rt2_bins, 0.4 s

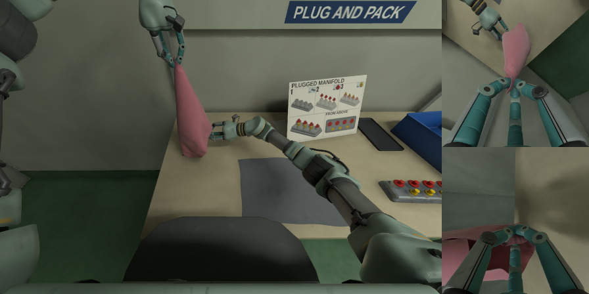R 649 56 92, 26 89 -38, -46 -23 -86, 0, tips 0 -6 148, 6 3 149, -9 5 149. L 603 145 427, 17 -2 -99, -93 32 -17, 0, tips 0 3 148, 8 -7 148, -7 -4 148. Base. Head 0 48. Camera 106 0 602, 66 0 -75, 0 -100 0

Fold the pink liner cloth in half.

0 97 101 152 93 133 135 226 128 128 128 128 128 128 128 128 128 99 149 127 132 132 81 232 128 128 128 128 128 128 128 128 128 128 128 128 128 128
